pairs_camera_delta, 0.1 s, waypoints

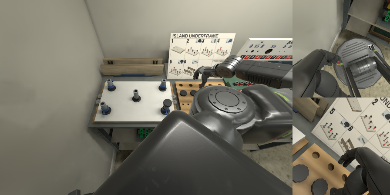R 317 -94 670, -1 58 81, -10 -81 58, 60, tips 15 9 124, 23 84 126, 6 84 125, -10 40 66, -21 39 59. L -184 448 449, 68 55 49, 56 3 -83, 96, tips 15 12 123, 21 -106 124, 4 -106 125, -13 -107 122, -28 -104 102. Base. Head -46 54. Camera 1417, 1 -58 -81

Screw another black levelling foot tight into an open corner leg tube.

R: position x=+40 y=+10 z=+6 rotation rx=+0.4 ry=-7.2 rz=-10.0 grip=+1 thumb thumb_x=+0 thumb_y=+0 thumb_z=+0 index index_x=+0 index_y=+0 index_z=+0 middle middle_x=+0 middle_y=+0 middle_z=+0 ring ring_x=+0 ring_y=+0 ring_z=-1 little little_x=+0 little_y=+0 little_z=+0 | L: rotation rx=+0.5 ry=+0.1 rz=+0.1 | base forward=+0 left=+0 turn_left=+0.0 | head pan=+0.1 tilt=-0.2
